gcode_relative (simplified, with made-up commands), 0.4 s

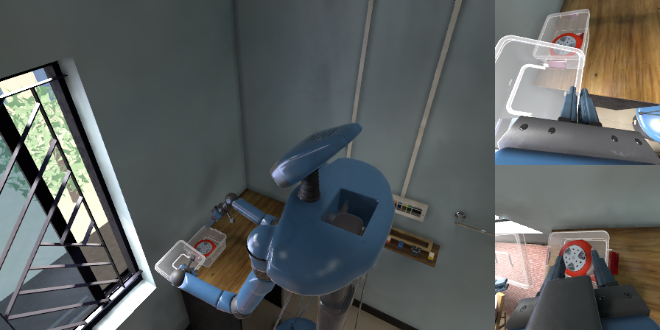R 696 -138 187, 50 40 -76, 27 -91 -30, 51. L 579 148 149, 29 -63 -72, -94 -5 -34, 10. Base. Camera -312 838 1571, 48 -66 -58, -83 -55 -6

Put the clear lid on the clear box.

T1 G91 G1 X-26.8 Y-62.5 Z-20.9 A-5.5 B-12.7 C7.2 S51.1
T2 G91 G1 X0.1 Y-0.1 Z0.3 A0.0 B0.0 C0.0 S0.1
